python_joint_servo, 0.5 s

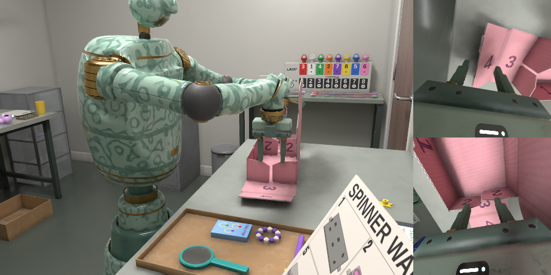R joints 89 19 -89 89 116 -107 13, 494 -51 86, 0 1 -100, 100 2 0, 54. L joints 48 57 -41 98 112 -111 67, 471 339 44, 1 -21 -98, 3 -98 21, 56. Torso joints 320. Base. Camera 634 -1063 451, -31 91 -28, 95 31 -4
right.servo_j([1.558, 0.324, -1.549, 1.548, 2.026, -1.861, 0.224])
right.gripper.move(0.054)
left.servo_j([0.835, 1.003, -0.714, 1.715, 1.961, -1.929, 1.165])
left.gripper.move(0.056)
torso.move(0.320)
base.move(0.000, 0.000, 0.000)

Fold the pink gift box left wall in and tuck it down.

right.servo_j([1.545, 0.317, -1.552, 1.528, 2.018, -1.857, 0.208])
right.gripper.move(0.055)
left.servo_j([0.842, 0.993, -0.717, 1.700, 1.958, -1.933, 1.161])
